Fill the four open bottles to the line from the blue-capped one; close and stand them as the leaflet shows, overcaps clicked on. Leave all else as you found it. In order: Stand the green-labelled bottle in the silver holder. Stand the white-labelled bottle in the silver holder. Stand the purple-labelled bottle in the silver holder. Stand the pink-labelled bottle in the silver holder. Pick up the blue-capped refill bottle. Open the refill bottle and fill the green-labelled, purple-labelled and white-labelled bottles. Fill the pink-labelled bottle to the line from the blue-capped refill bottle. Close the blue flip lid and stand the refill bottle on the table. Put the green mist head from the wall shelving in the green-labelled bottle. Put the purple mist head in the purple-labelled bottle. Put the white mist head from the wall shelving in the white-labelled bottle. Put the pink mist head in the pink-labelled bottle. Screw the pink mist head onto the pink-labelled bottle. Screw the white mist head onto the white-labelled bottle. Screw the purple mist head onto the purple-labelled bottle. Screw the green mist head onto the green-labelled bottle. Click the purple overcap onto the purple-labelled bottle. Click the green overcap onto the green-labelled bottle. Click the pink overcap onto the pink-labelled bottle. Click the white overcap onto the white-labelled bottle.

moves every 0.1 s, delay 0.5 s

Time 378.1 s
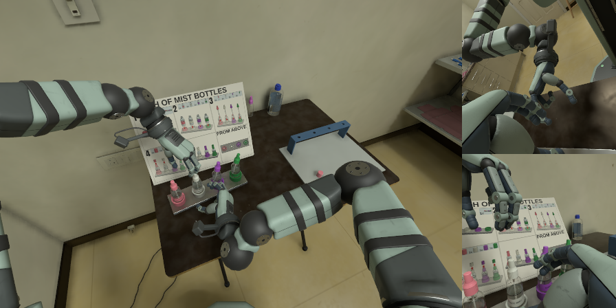C548 R477632328430549552550481585056t513505604i520574605m505574605r492534555e557587307 L464611336500600498410501543043t512488604i520433605m505433605r492466555e417532290 E500548

hold
R502499500500500500500
hold
R500499499
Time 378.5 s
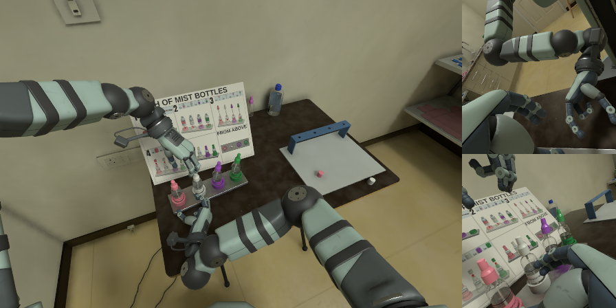C548 R463644328436527572574498567056t513505604i520574605m505574605r492534555e535601302 L465611336500600498410501543043t512488604i520433605m505433605r492466555e418532290 E500548

hold
L499499499500496500500t500503500i500497500m500497500
L495499500500488500500t500505500i500495500m500495500
L491499501501477500500t500504500m500496500
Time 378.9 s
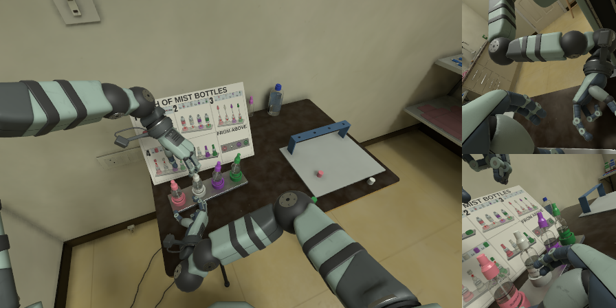C548 R462646328437524574576500565056t513505604i520574605m505574605r492534555e532602301 L465611337500600498410501543043t512488604i520433605m505433605r492466555e418532290 E500548

L489499502501465501500
L489500501501458501500
L489502501501455501500
L488504502501455500500
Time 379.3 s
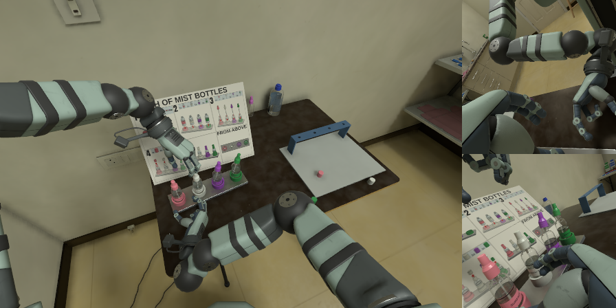C548 R462645328437524574576500565056t513505604i520574605m505574605r492534555e532602301 L464611337500600498409501541044t512489604i520433605m505432605r492466555e417532290 E500548

L487506503501455500500
L488508502501454501500e489500489
L491510501501455501500e499498497
L494511501501455500500
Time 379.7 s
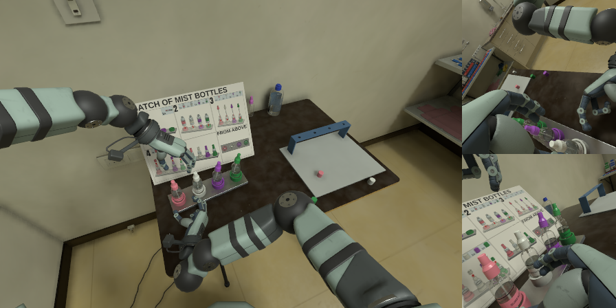C548 R462645327437524574576500565056t513505604i520574605m505574605r492534555e532602301 L460611338500600498400500494051t512492604i520428605m505429605r492466555e406531282 E500548

L498513501501455500500
L500515500501455500500
L501515500501455500500
L501514500501455500500
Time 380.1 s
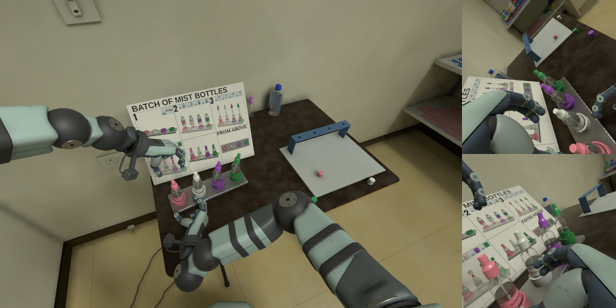C548 R462646328437524574576500565056t513505604i520574605m505574605r492534555e532602301 L454614339500600499426499433052t512493604i520428605m505429605r492466555e399531274 E500548

L501512499501454500500
L502510499501454500500
L502510499501454500500
L501509499500454500500
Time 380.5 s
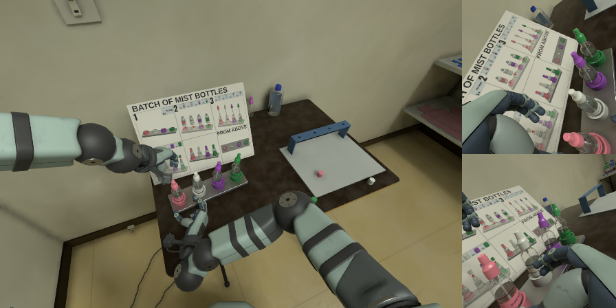C548 R462646328437524574576500565056t513505604i520574605m505574605r492534555e532602301 L452620339500600499485499401052t512493604i520428605m505429605r492466555e409526279 E500548

L501505499500454500500
L501501499501455500500e534517509
L501499498501455500500e536515505
L501498499500455500500e533517505
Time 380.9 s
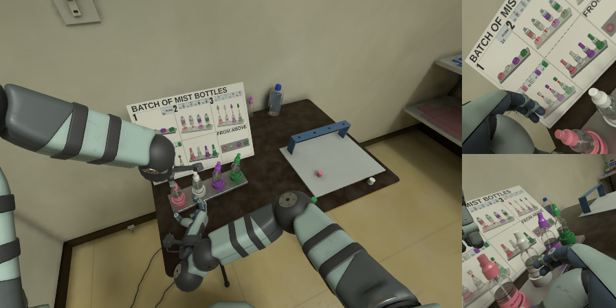C548 R462646328437524574576500565056t513505604i520574605m505574605r492534555e532602301 L452626340500600500550500413052t512493604i520428605m505429605r492466555e434525290 E500548

L501499499500455499500e527521507
L501500499500462499500
L501500499500480500500
L500499498500494500500
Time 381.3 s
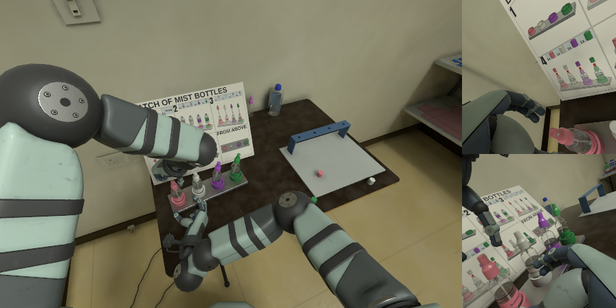C548 R462645328437524574576500565056t513505604i520574605m505574605r492534555e532602301 L452629339500600500594500465052t512493604i520428605m505429605r492466555e451532296 E500548

hold
L500499498
hold
hold
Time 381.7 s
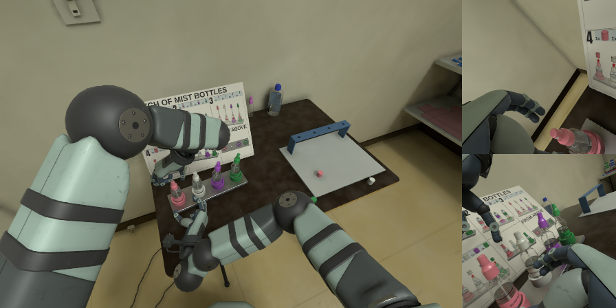C548 R462645327437524574576500565056t513505604i520574605m505574605r492534555e532602300 L452628340500600500595500531052t512493604i520428605m505429605r492466555e462541299 E500548

R501500500 L501500499
L502500499
hold
hold
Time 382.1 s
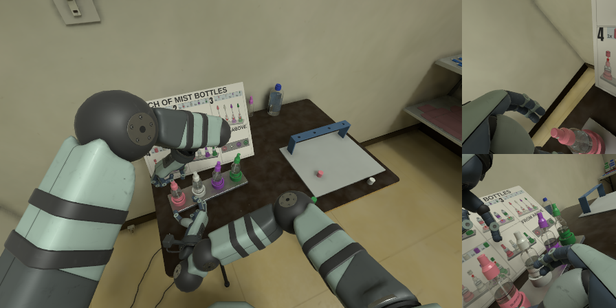C548 R462645328437524574576500565056t513505604i520574605m505574605r492534555e532602301 L452628339500600500594500533052t512493604i520428605m505429605r492466555e462541299 E500548

hold
hold
hold
hold
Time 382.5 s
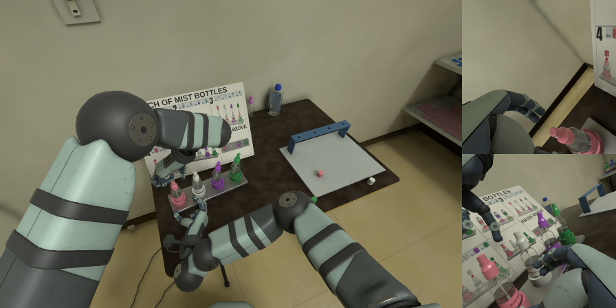C548 R462646328437524574576500565056t513505604i520574605m505574605r492534555e532602301 L452629340500600500594500533052t512493604i520428605m505429605r492466555e462541299 E500548

hold
hold
hold
hold
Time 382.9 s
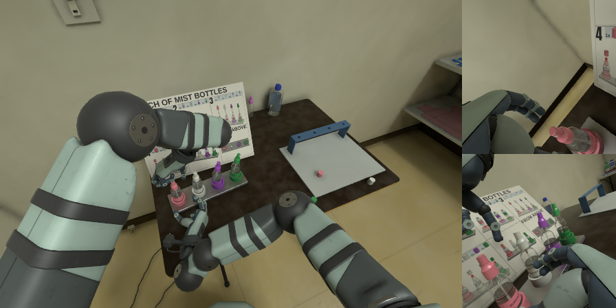C548 R462646328437524574576500565056t513505604i520574605m505574605r492534555e532602301 L452629340500600500594500533052t512493604i520428605m505429605r492466555e462541299 E500548

hold
hold
hold
hold
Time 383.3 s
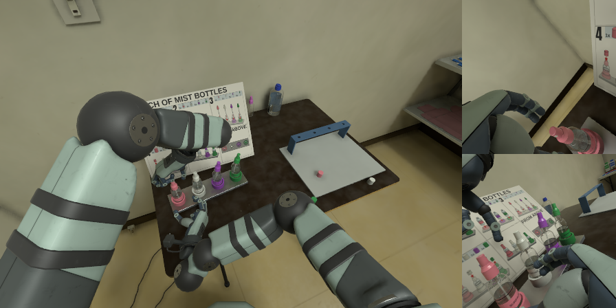C548 R462646328437524574576500565056t513505604i520574605m505574605r492534555e532602301 L452629340500600500594500533052t512493604i520428605m505429605r492466555e462541299 E500548

hold
hold
hold
hold
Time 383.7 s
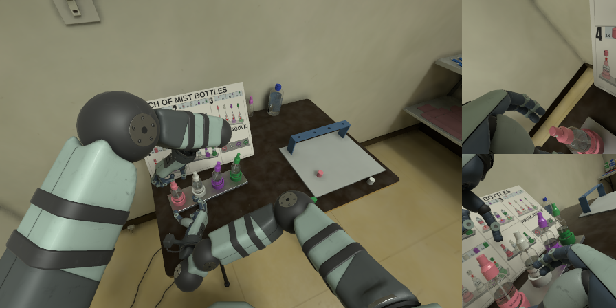C548 R462646328437524574576500565056t513505604i520574605m505574605r492534555e532602301 L452629340500600500594500533052t512493604i520428605m505429605r492466555e462541299 E500548

hold
hold
hold
hold
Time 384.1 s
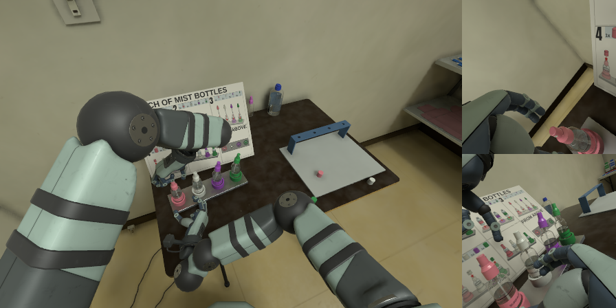C548 R462646328437524574576500565056t513505604i520574605m505574605r492534555e532602301 L452629340500600500594500533052t512493604i520428605m505429605r492466555e462541299 E500548

hold
hold
hold
hold
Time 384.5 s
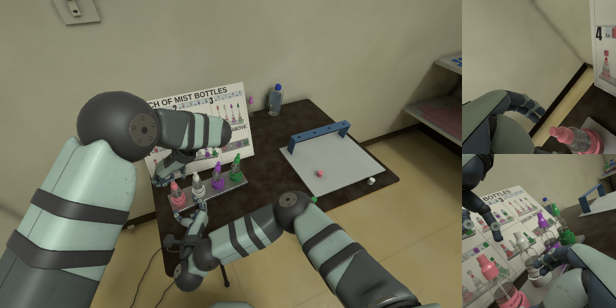C548 R462646328437524574576500565056t513505604i520574605m505574605r492534555e532602301 L452629340500600500594500533052t512493604i520428605m505429605r492466555e462541299 E500548

hold
hold
hold
hold
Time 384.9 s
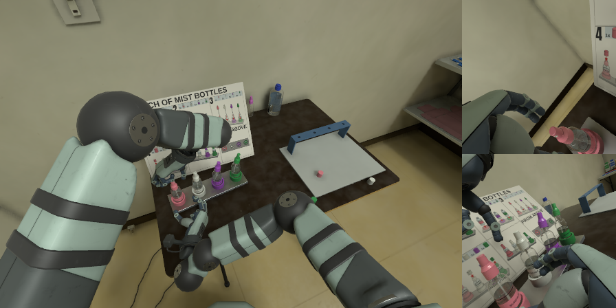C548 R462646328437524574576500565056t513505604i520574605m505574605r492534555e532602301 L452629340500600500594500533052t512493604i520428605m505429605r492466555e462541299 E500548

hold
hold
hold
hold
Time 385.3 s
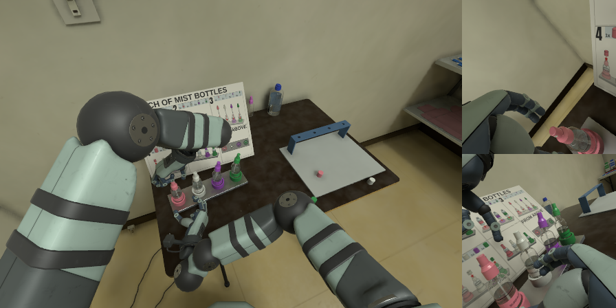C548 R462646328437524574576500565056t513505604i520574605m505574605r492534555e532602301 L452629340500600500594500533052t512493604i520428605m505429605r492466555e462541299 E500548

hold
hold
hold
hold
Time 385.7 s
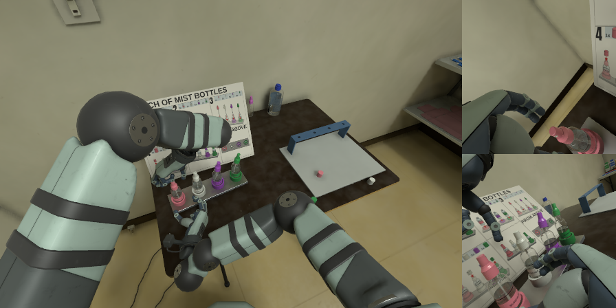C548 R462646328437524574576500565056t513505604i520574605m505574605r492534555e532602301 L452629340500600500594500533052t512493604i520428605m505429605r492466555e462541299 E500548

hold
hold
hold
hold
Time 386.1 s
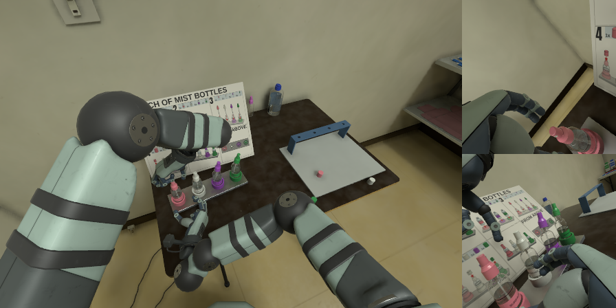C548 R462646328437524574576500565056t513505604i520574605m505574605r492534555e532602301 L452629340500600500594500533052t512493604i520428605m505429605r492466555e462541299 E500548

hold
hold
hold
hold
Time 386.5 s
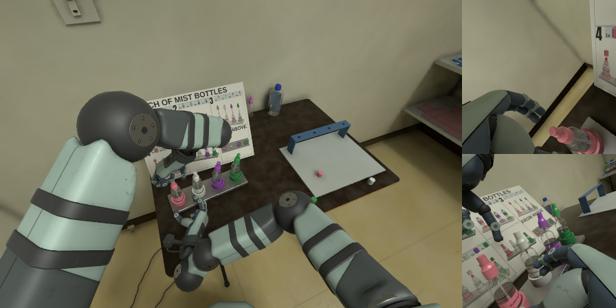C548 R462646328437524574576500565056t513505604i520574605m505574605r492534555e532602301 L452629340500600500594500533052t512493604i520428605m505429605r492466555e462541299 E500548

hold
hold
hold
hold
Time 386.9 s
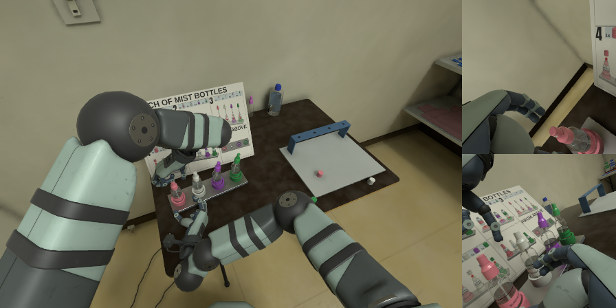C548 R462646328437524574576500565056t513505604i520574605m505574605r492534555e532602301 L452629340500600500594500533052t512493604i520428605m505429605r492466555e462541299 E500548

hold
hold
hold
hold
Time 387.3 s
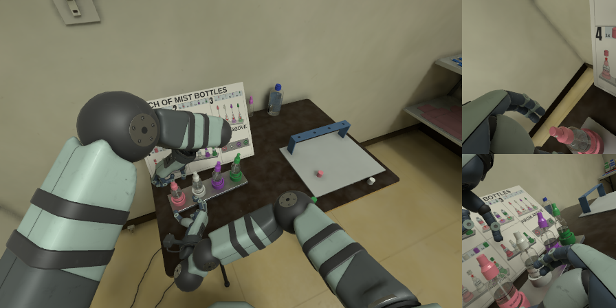C548 R462646328437524574576500565056t513505604i520574605m505574605r492534555e532602301 L452629340500600500594500533052t512493604i520428605m505429605r492466555e462541299 E500548

hold
hold
hold
hold
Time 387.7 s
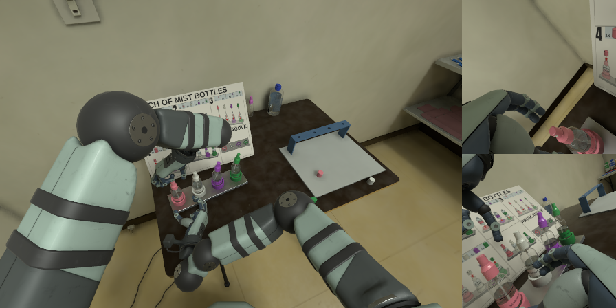C548 R462646328437524574576500565056t513505604i520574605m505574605r492534555e532602301 L452629340500600500594500533052t512493604i520428605m505429605r492466555e462541299 E500548

hold
hold
hold
hold
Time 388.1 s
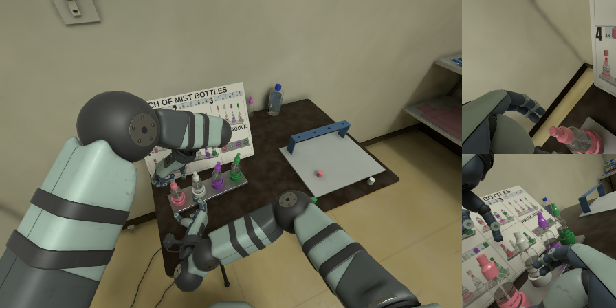C548 R462646328437524574576500565056t513505604i520574605m505574605r492534555e532602301 L452629340500600500594500533052t512493604i520428605m505429605r492466555e462541299 E500548

hold
hold
hold
hold
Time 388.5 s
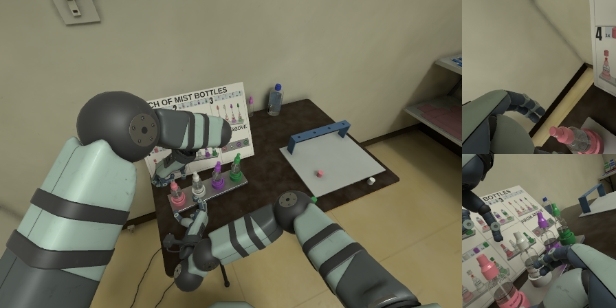C548 R462646328437524574576500565056t513505604i520574605m505574605r492534555e532602301 L452629340500600500594500533052t512493604i520428605m505429605r492466555e462541299 E500548

hold
hold
hold
R492504513t500503500i500498500m500498500 L500505499t500496500i500503500m500502500
